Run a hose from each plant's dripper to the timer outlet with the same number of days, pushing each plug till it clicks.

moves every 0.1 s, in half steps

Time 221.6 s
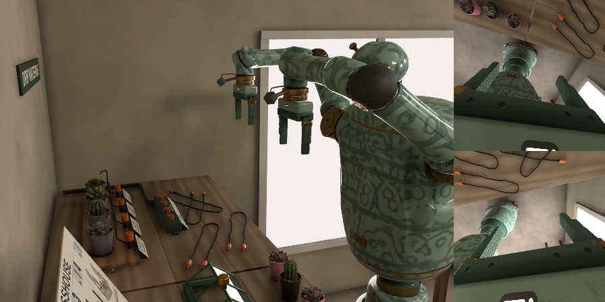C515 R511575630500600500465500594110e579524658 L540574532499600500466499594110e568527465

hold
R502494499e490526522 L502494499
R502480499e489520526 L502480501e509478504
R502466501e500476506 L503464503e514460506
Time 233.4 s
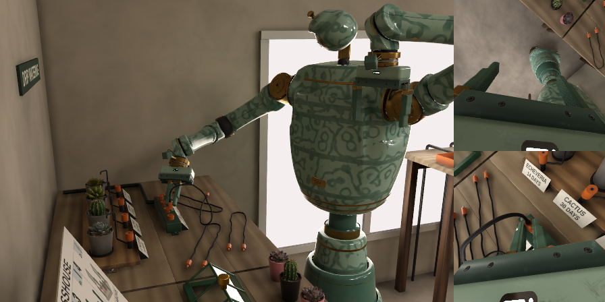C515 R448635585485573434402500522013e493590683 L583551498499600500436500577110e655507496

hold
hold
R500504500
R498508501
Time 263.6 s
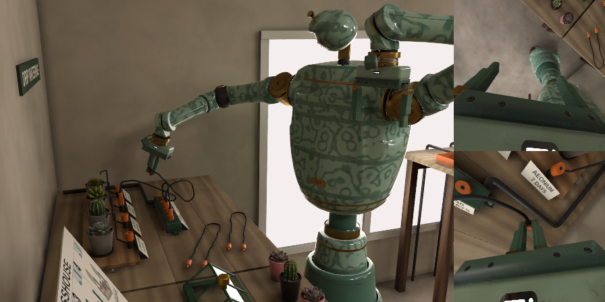C515 R418630659467594504413468538013e492561700 L583551498499600500436500577110e655507495

R444480481458530514500
R444484481456530513500
R445488483456532513500
R443492483458532514500
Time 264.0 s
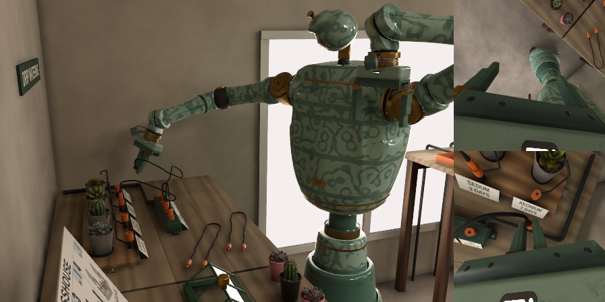C515 R405626655456588483429477566013e491562699 L583551498499600500436500577110e655507495

R442498481458530514500
R445506483460530514500
R450514485464528513500
R461522488472520510500
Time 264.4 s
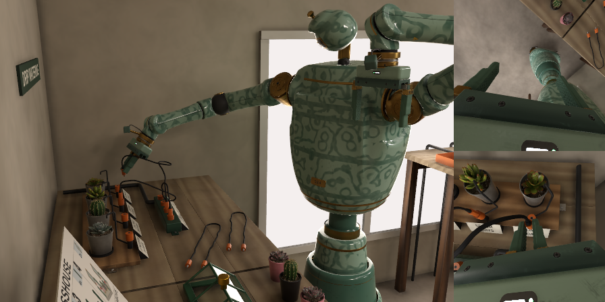C515 R393627652442576470448494585013e490569695 L583551498499600500436500577110e655507495

R471526492481514506500
R482524495490508503500
R493516496
R499508496498500501500
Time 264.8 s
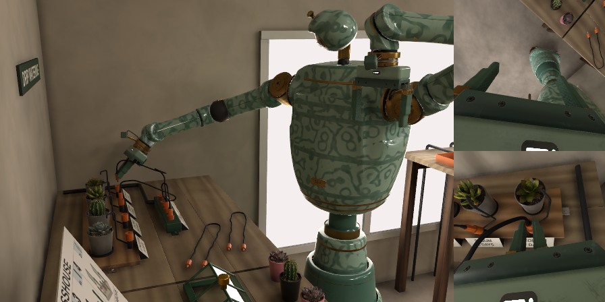C515 R388631651438571468454500589013e489574690 L583551498499600500436500577110e655507495

hold
R501500502
hold
hold
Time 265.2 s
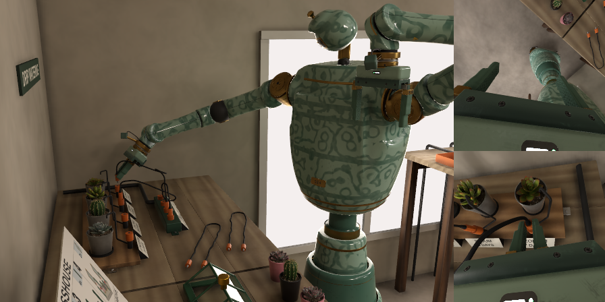C515 R388632651438571467454501589013e489575690 L583551498499600500436500577110e655507495

R500502500
R499504498
R499508498
R499514498
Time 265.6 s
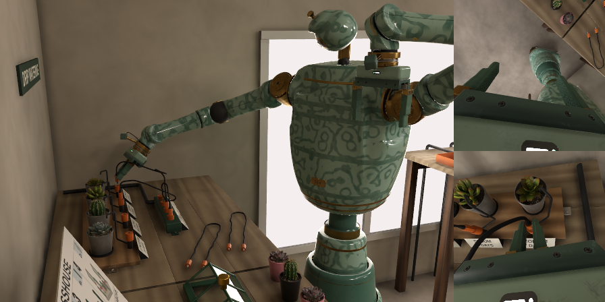C515 R388633651438571467454501589013e489576689 L583551498499600500436500577110e655507496

R502520499502500499500
R502522499
R504526501503500497500
R506534500504500493500
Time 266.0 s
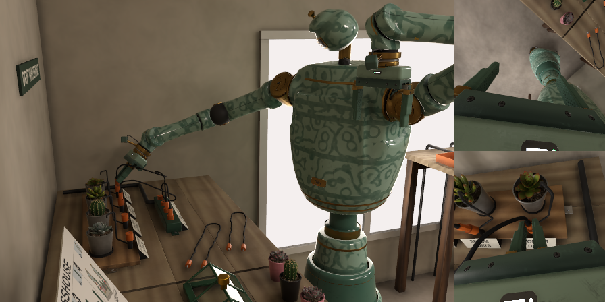C515 R388636651437571468454500589013e489578688 L584551498499600500436499577110e655507495

R506538500
R506542500504498491500
R506542500
hold
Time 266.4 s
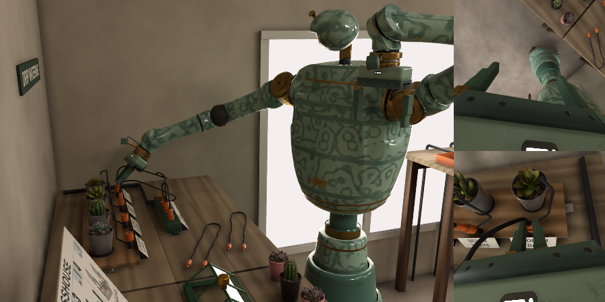C515 R388637651438571468454500589013e488579686 L584551498499600500436499577110e655507495

hold
hold
hold
R504522499503500495500
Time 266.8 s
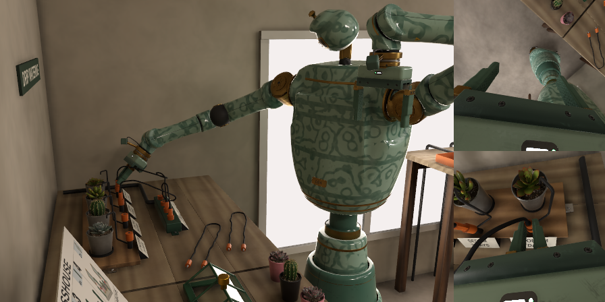C515 R388637651438571468454500589013e488579686 L584551498499600500436499577110e655507495

R502514499501500498500
R502506499
R499498498500498500500
R499496498
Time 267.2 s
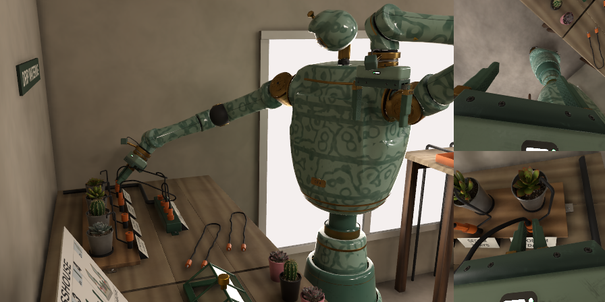C515 R388637651438571468454500589013e489578687 L583551498499600500436500577110e655507496

hold
hold
R499496498499500502519
hold
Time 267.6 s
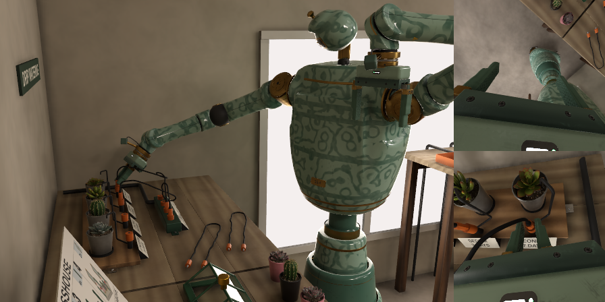C515 R388637650438571467454500589032e489578687 L583551498499600500436500577110e655507496

hold
hold
R503496503
R508492506
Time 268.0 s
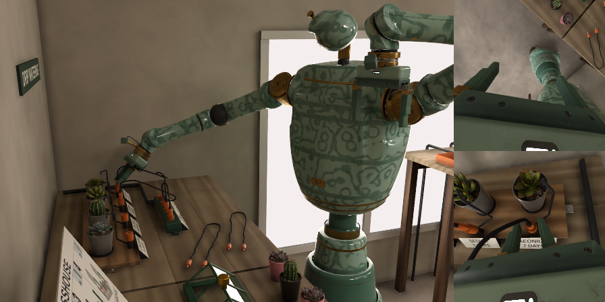C515 R388636651437571467454500589032e489578688 L583551498499600500436500577110e655507496

R515480510e506470527
R527460513499502498500
R538440510498504494500
R551430498497510488500
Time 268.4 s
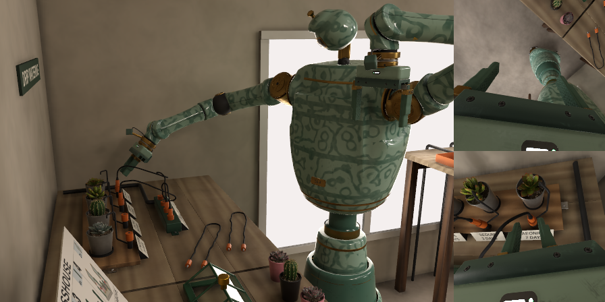C515 R395627652439572468456502590032e491568696 L583551498499600500436500577110e655507495

R562426478492516479500
R572432454487524470500
R581446435486528465500
R587462420484530461500
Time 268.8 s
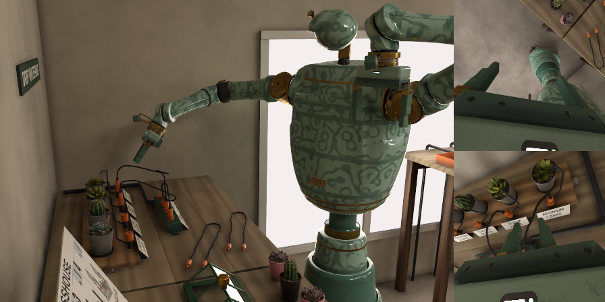C515 R411614641450582471476519595032e493556702 L583551498499600500436500577110e655507495

R591476413484532461500
R592484409484532461500
R593490406484532461500
R593496404484530461500
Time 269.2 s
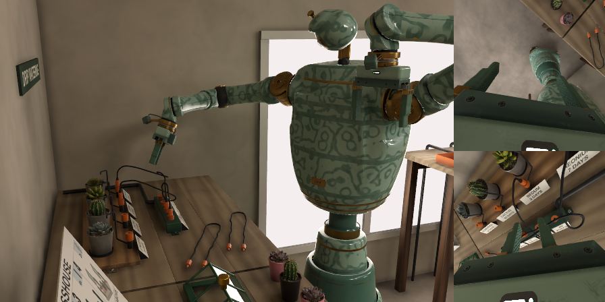C515 R431611621468590471507533594032e490561698 L583551498499600500436500577110e655507495

R595502404484530461500
R595506404484532461500
R593510404484532461500
R592512402484530461500
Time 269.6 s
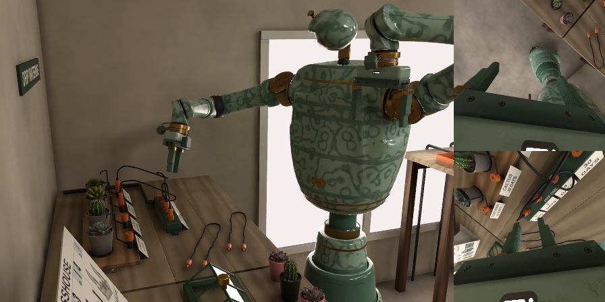C515 R451613600488593465539537584032e485569687 L583551498499600500436500577110e655507495

R591516405484530461500
R591522405484532461500
R589526405482532461500
R586532408483530463500
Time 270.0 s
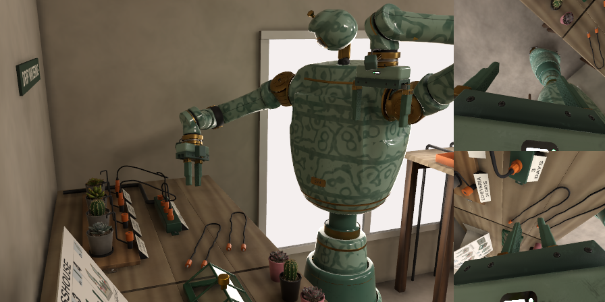C515 R470618579505589455567531568032e483578675 L583551498499600500436500577110e655507495

R584540411484530461500
R581550412484532461500
R574560418485532463500
R564572427483532463500
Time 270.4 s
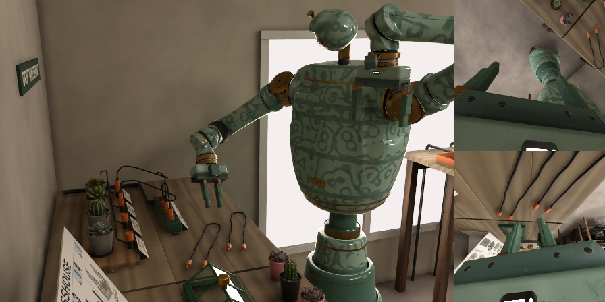C515 R487630560518580443587514547032e486591663 L583551498499600500436500577110e655507495

R551576439484528467500e550572473
R539572453488524472500
R525558470492516481500
R511538486495510491500
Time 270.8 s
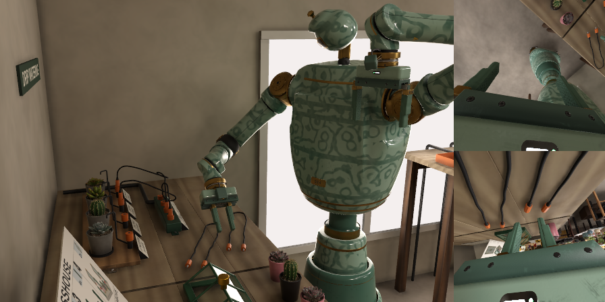C515 R494644550522571434595500532032e496603657 L583551498499600500436500577110e655507495

R503520495
R500508500
hold
hold
hold
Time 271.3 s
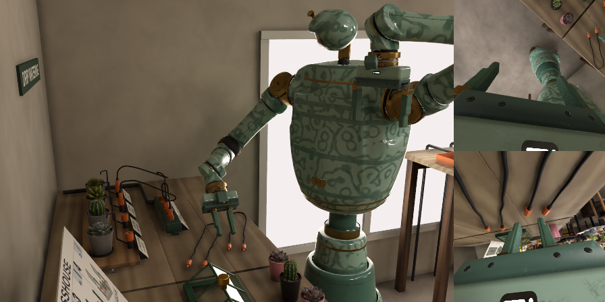C515 R494646550522571433595500531032e497605657 L583551498499600500436500577110e655507495

R501504498
R502510493
R504518486
R506526484
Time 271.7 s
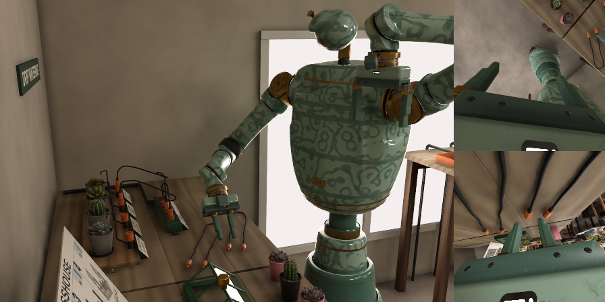C515 R495649548522571433595500531032e498606655 L583551498499600500436500577110e655507495

R506528486
R505524490
R503518495
R501510498
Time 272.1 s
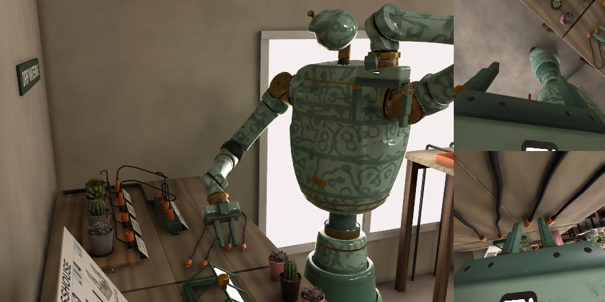C515 R496654546522571433595500531032e500608652 L583551498499600500436500577110e655507495

R499504498
hold
hold
R501498502500500500468
